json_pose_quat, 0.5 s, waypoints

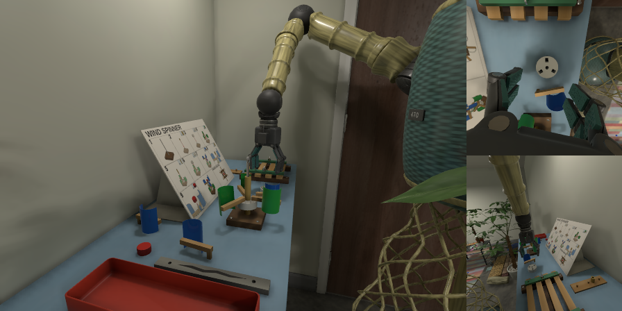R 574 -153 108, 1 2 -100, -92 40 0, 86. Base. Camera 565 651 344, 16 -96 -23, -99 -16 0
{"arm": {"position": [0.574, -0.153, 0.108], "rotation": [0.011, -0.548, 0.836, 0.005], "gripper": 0.086}, "base": [0.000, 0.000, 0.000]}

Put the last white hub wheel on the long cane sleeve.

{"arm": {"position": [0.565, -0.175, 0.066], "rotation": [0.012, -0.549, 0.836, 0.002]}}
